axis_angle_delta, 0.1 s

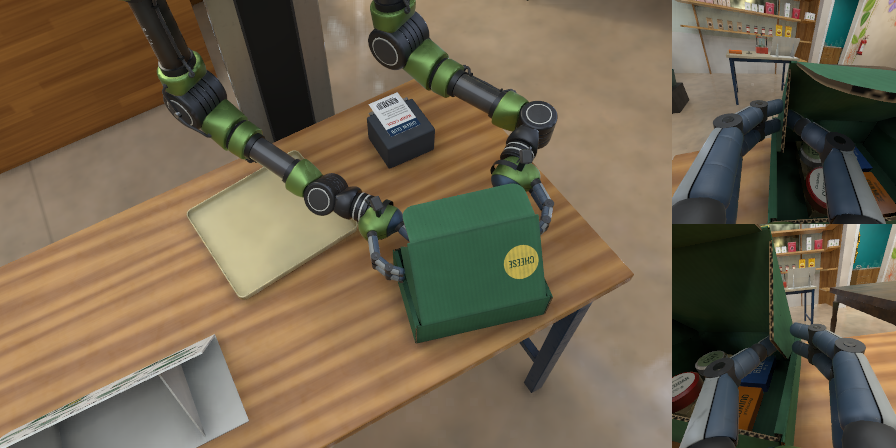R 587 69 118, 100 6 -1, 6 -100 0, 11, tips 0 -12 143, 12 15 146, -12 16 147. L 616 304 154, 98 -20 -9, -20 -98 0, 0, tips 0 6 144, 12 -8 146, -12 -9 144. Base. Camera 1086 -134 1141, -53 9 -84, 32 94 -10

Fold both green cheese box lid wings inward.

right position: 0.0 0.0 0.0; gripper: 1.7; thumb: 0.0 -0.5 0.2; index: 0.0 0.2 0.1; middle: 0.0 0.1 0.0
left position: 0.0 0.0 0.0; rotation: 0.55 -0.12 -0.83 0.1; thumb: 0.0 -1.8 -0.9; index: 0.0 1.8 -0.9; middle: 0.0 1.0 -0.4
base: 0.0 0.0 0.0
